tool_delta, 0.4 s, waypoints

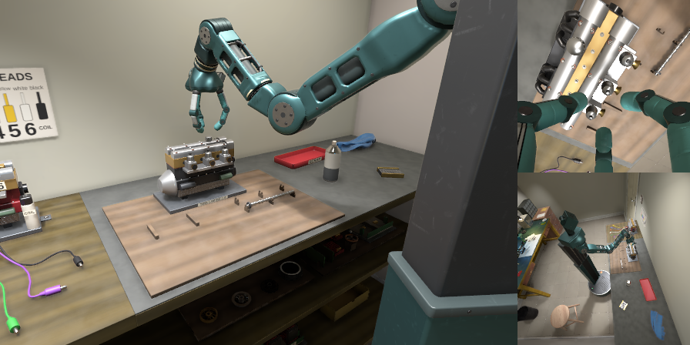R -141 207 863, 1 100 -1, 60 -1 -80, 40, tips 0 -28 153, 25 14 153, -25 14 153. Base. Camera 443, 1 37 93, 100 -2 0

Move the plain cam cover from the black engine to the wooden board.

R498488544501500501501t500500500i500500500m500500500 B500500500
